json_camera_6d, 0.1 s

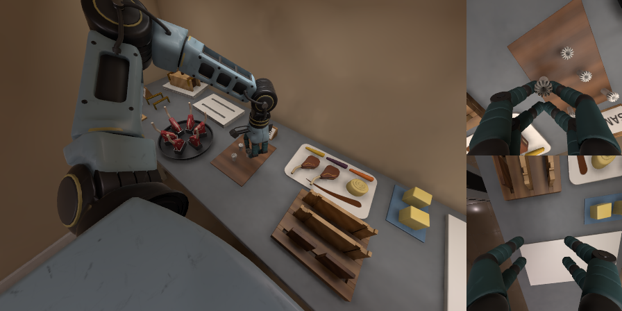R 440 209 231, 0 62 79, 76 -51 41, 59, tips 19 -38 131, 19 38 131, -19 37 131, -19 -37 131. L 77 -16 575, 0 62 78, -31 -74 59, 9, tips 18 12 131, 19 -14 131, -19 -6 130, -19 6 130. Base. Head 41 52. Camera 529, 0 -62 -79
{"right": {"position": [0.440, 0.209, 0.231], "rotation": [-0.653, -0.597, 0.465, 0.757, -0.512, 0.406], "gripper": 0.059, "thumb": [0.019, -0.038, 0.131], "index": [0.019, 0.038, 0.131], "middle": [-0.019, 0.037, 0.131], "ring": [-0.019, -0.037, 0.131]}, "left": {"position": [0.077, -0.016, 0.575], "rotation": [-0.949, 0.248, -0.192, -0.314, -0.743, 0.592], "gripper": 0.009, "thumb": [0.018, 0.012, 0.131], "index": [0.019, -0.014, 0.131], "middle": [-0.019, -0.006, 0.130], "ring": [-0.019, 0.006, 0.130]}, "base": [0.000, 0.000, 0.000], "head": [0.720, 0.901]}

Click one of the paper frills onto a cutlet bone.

{"right": {"position": [0.440, 0.208, 0.230], "rotation": [-0.653, -0.596, 0.466, 0.757, -0.513, 0.405], "gripper": 0.060, "thumb": [0.019, -0.038, 0.131], "index": [0.019, 0.038, 0.131], "middle": [-0.019, 0.038, 0.131], "ring": [-0.019, -0.038, 0.131]}, "left": {"position": [0.037, -0.075, 0.526], "rotation": [-0.955, 0.235, -0.183, -0.297, -0.747, 0.595], "gripper": 0.000, "thumb": [0.019, 0.006, 0.128], "index": [0.019, -0.004, 0.127], "middle": [-0.019, 0.002, 0.126], "ring": [-0.019, -0.001, 0.127]}, "base": [0.000, 0.000, 0.000], "head": [0.719, 0.901]}
